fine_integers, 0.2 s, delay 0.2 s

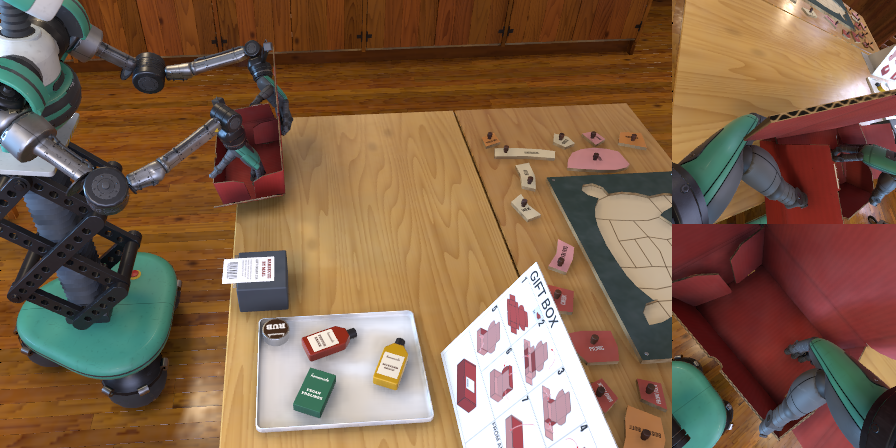R 516 -91 851, -45 -2 -89, 83 35 -43, 96, tips 15 -16 122, 21 106 124, 4 107 125, -13 107 121, -29 104 102. L 604 111 898, -33 -82 -46, -87 7 49, 96, tips 15 11 123, 21 -106 124, 4 -106 126, -12 -106 121, -28 -105 102. Base. Camera 715 -1466 1892, 4 75 -66, 100 -6 -1
51615,-9101,85141,-15545,-22579,4016,9600,1500,-1598,12165,2107,10587,12385,369,10703,12475,-1265,10728,12099,-2851,10409,10225,60422,11070,89796,16068,-13093,3684,9600,1541,1122,12253,2118,-10563,12425,395,-10622,12560,-1227,-10607,12148,-2812,-10468,10202,0,0,0

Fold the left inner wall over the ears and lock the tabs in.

53210,-8826,83821,-15119,-21821,4616,8695,1493,-303,12524,2107,9727,12596,375,10442,12580,-1260,9808,12207,-2751,9809,10525,61843,11008,88784,16063,-13006,3601,9600,1897,719,12356,2111,-10576,12474,387,-10631,12586,-1126,-9605,12448,-2875,-10525,10195,-3,-1,1
